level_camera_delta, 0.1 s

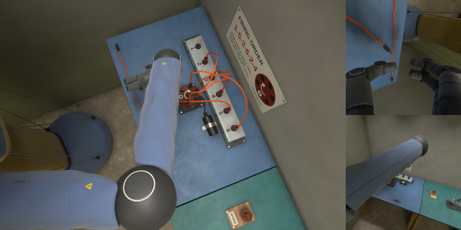R -161 969 320, -57 81 8, -77 -50 -39, 28, tips 0 -26 159, 15 24 160, -15 25 160. Base. Camera 1121, 0 98 18, 100 0 0

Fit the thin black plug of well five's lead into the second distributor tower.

R495510507499490490501t500500500i500500500m500500500 B500500500
